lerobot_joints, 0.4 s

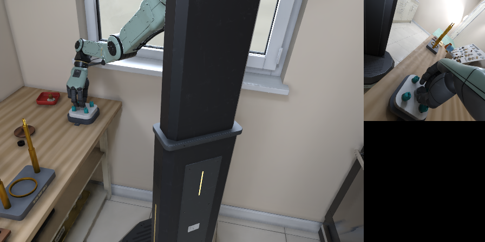R joints -19 42 36 29 -101 -127, 560 253 88, 0 0 -100, -83 56 0, 27, tips 20 33 149, 31 79 150, 8 79 150, -13 49 80. Torso joints 786. Base. Camera -738 393 841, 73 -39 -56, -43 -90 8
{"j1.pos": -18.6, "j2.pos": 41.9, "j3.pos": 36.3, "j4.pos": 29.4, "j5.pos": -101.0, "j6.pos": -127.4, "grip.pos": 23, "thumb_x.pos": 19.6, "thumb_y.pos": 33.2, "thumb_z.pos": 149.1, "index_x.pos": 30.8, "index_y.pos": 78.8, "index_z.pos": 150.1, "middle_x.pos": 8.5, "middle_y.pos": 79.4, "middle_z.pos": 149.9, "ring_x.pos": -13.4, "ring_y.pos": 48.7, "ring_z.pos": 79.9, "t1.pos": 786.1, "forward.pos": 0.0, "left.pos": 0.0, "turn_left.pos": 0.0}

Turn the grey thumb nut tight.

{"j1.pos": -18.4, "j2.pos": 41.5, "j3.pos": 36.8, "j4.pos": 29.7, "j5.pos": -100.7, "j6.pos": -126.5, "grip.pos": 15, "thumb_x.pos": 19.5, "thumb_y.pos": 35.0, "thumb_z.pos": 149.2, "index_x.pos": 30.9, "index_y.pos": 71.9, "index_z.pos": 150.2, "middle_x.pos": 8.5, "middle_y.pos": 73.5, "middle_z.pos": 149.9, "ring_x.pos": -13.4, "ring_y.pos": 48.7, "ring_z.pos": 80.0, "t1.pos": 786.1, "forward.pos": 0.0, "left.pos": 0.0, "turn_left.pos": 0.0}
